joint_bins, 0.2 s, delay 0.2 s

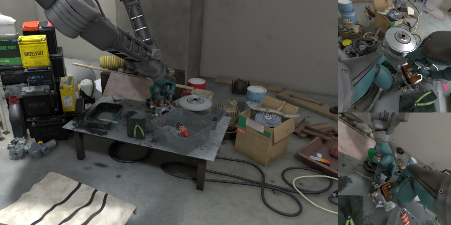R joints 43 16 -91 63 43 -22 13, 493 14 99, 1 0 -100, 61 79 0, 0, tips 19 37 106, 19 53 108, 6 44 63, -10 43 56. L joints 58 15 -137 52 57 10 116, 479 64 59, -28 -70 -66, -89 -8 46, 18, tips 15 -22 125, 16 -68 125, 6 -44 69, -10 -41 61. Torso joints 9. Base. Camera 459 -1126 639, 4 89 -46, 100 -4 2

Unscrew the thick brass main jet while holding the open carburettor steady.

127 123 136 114 195 115 36 0 128 128 128 128 128 128 128 128 128 128 128 128 128 127 127 127 128 128 129 9 128 128 128 128 128 128 128 128 128 128 128 128 128 128 128 128
